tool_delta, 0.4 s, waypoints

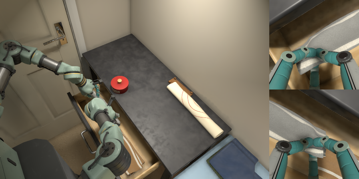R -106 950 524, 20 93 32, 58 15 -80, 2, tips 0 -10 145, 7 2 143, -9 3 144. L -206 948 666, 37 93 8, 52 -14 -84, 1, tips 0 10 144, 6 1 143, -10 -4 145. Base. Camera 1732, 1 80 60, 100 -2 0

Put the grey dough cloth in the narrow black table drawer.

R470502509495489500502t500514491i481492487m521491486 L471498511504488500504t500486492i483505488m522511485 B500500500
